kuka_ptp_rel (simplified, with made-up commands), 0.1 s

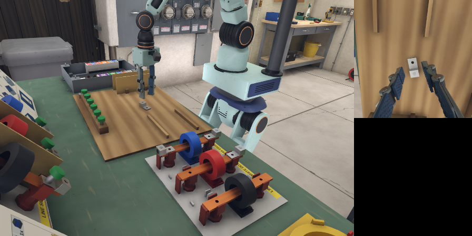R joints 0 22 -20 127 14 33 42, 389 -112 92, 0 1 -100, 95 30 0, 42. Torso joints 412. Base. Camera 816 727 491, -50 -72 -48, -83 55 5

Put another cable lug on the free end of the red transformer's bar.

PTP_REL {A1 1.07, A2 1.27, A3 0.11, A4 -0.71, A5 0.86, A6 -0.40, A7 -0.48}
